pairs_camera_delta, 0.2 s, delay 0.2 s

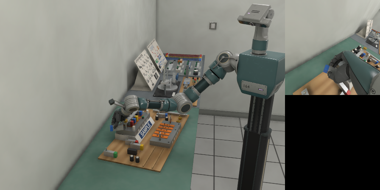R -159 173 1730, -35 89 30, -21 -39 90, 15, tips 15 32 124, 23 62 125, 6 62 125, -10 42 57, -22 41 52. Base. Camera 959, -1 -93 -38

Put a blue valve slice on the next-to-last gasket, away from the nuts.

position x=+18 y=-27 z=-6 rotation rx=+2.5 ry=-7.5 rz=-5.4 grip=-15 thumb thumb_x=+2 thumb_y=+18 thumb_z=-6 index index_x=-1 index_y=-9 index_z=-3 middle middle_x=+0 middle_y=-8 middle_z=-3 ring ring_x=-1 ring_y=+0 ring_z=-1 little little_x=+0 little_y=+0 little_z=-1 | base forward=+0 left=+0 turn_left=+0.0
